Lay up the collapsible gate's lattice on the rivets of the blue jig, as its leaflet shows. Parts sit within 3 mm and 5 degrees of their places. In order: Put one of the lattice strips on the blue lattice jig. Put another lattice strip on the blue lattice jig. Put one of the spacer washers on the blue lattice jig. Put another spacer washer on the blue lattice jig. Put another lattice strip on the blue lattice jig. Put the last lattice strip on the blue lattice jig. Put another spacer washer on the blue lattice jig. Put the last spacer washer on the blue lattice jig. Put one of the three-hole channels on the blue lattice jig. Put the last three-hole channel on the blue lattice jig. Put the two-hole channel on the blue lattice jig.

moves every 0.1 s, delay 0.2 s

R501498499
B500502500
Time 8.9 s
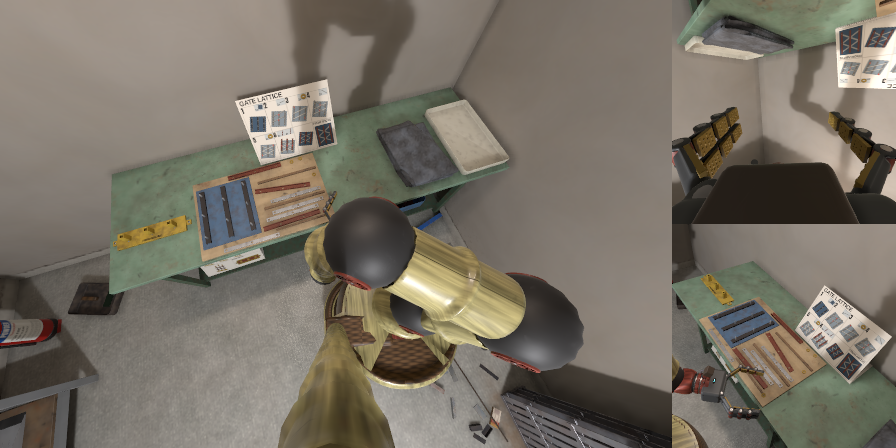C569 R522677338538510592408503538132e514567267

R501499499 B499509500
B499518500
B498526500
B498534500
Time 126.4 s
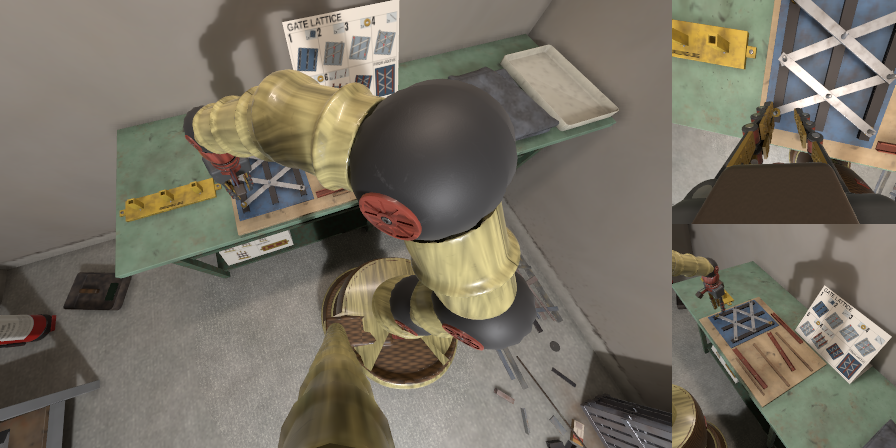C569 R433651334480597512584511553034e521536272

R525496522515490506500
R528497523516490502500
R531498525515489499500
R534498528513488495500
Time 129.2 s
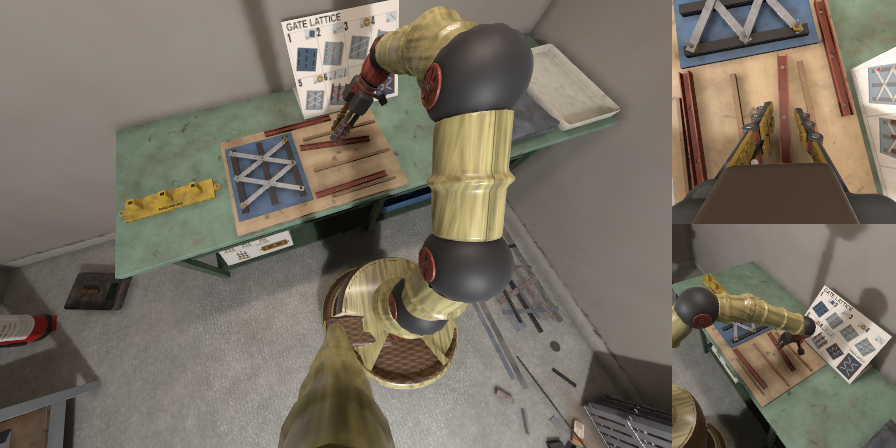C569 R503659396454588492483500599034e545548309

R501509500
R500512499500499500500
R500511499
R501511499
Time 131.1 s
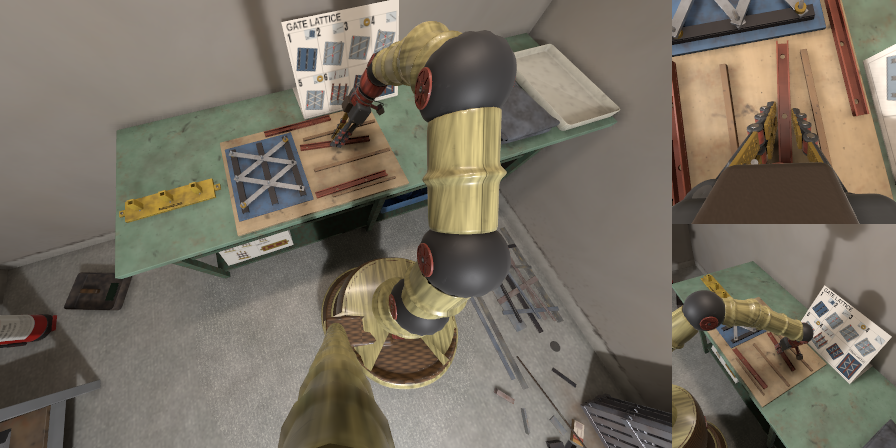C569 R503669396454588492483500598022e544552313

hold
R501498499501500500504
hold
R501498499500500500500
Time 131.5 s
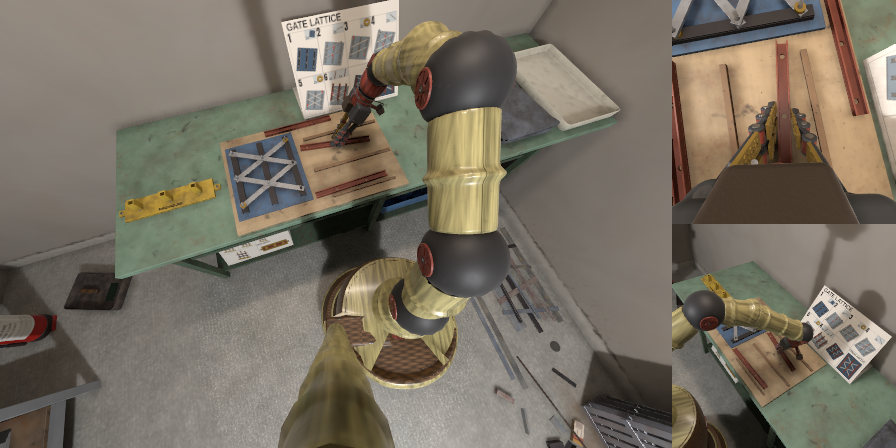C569 R503669396454588492483500599022e544552313

hold
hold
hold
hold
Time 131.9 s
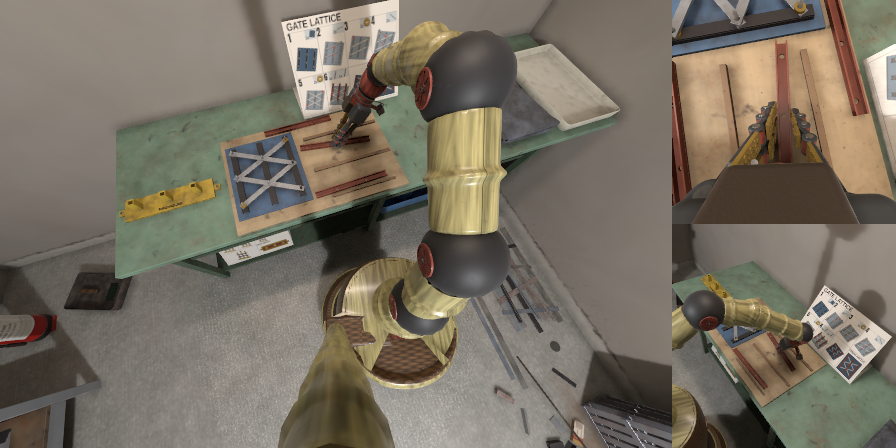C569 R503669396454588492483500599022e544552313

R501486499
R500474499500501500500
R499467498500508498500
R497470496499515496500
R492473493499518496500
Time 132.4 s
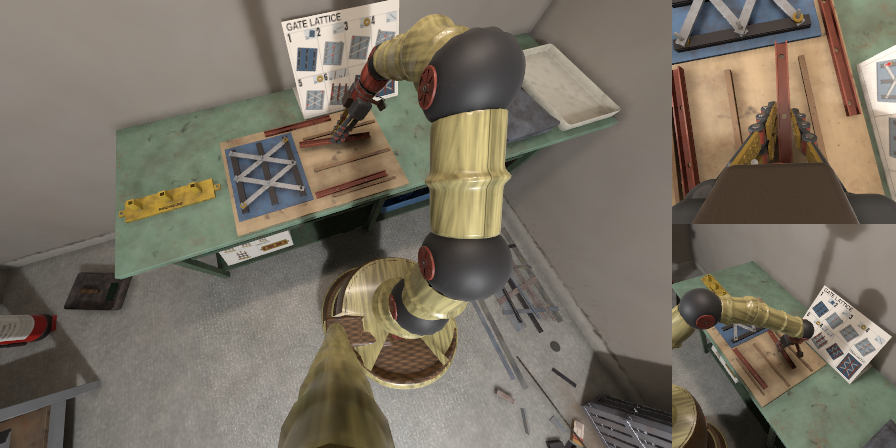C569 R503662396454589493485500599022e545550310

R487476490499518496500
R484482488499519496500
R481486486500519497500
R480491484500519498500
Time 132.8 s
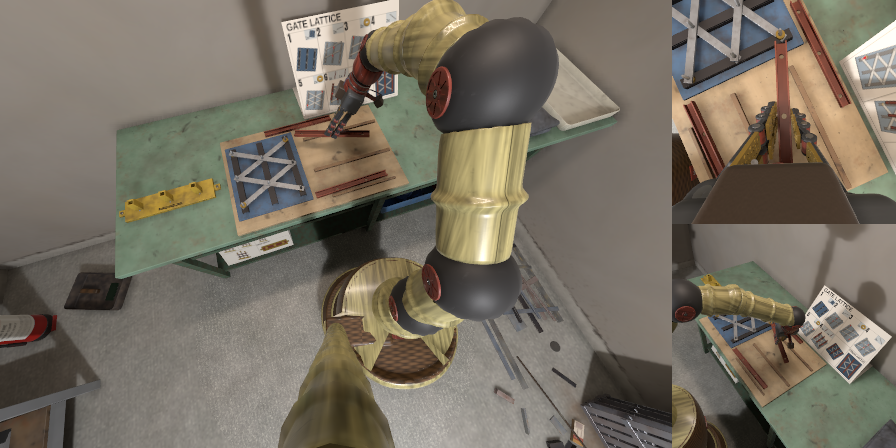C569 R499653393460592503512502599022e543543300

R479493484500519499500
R479495484501519499500
R479496483501519499500
R479497483501519500500
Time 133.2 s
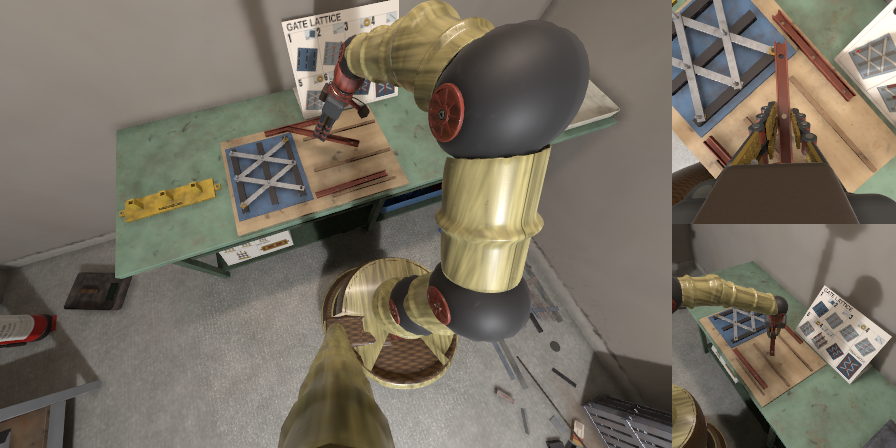C569 R490650387466593514539501592021e540538289

R479497483501519501500
R479498483502519501500
R478498483502519502500
R478499483502519502500
